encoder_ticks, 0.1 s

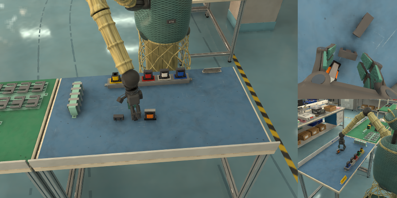R joints 129 27 15 98 -47 -40 109, 770 -324 47, 1 0 -100, -99 -13 -1, 74. Torso joints 614. Base. Camera 1687 -350 1027, -71 8 -70, 15 99 -4
3510,2353,2216,3166,1519,1588,3293,74,614,0,0,2048

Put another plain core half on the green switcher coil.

3498,2348,2212,3164,1518,1602,3294,74,614,0,0,2048
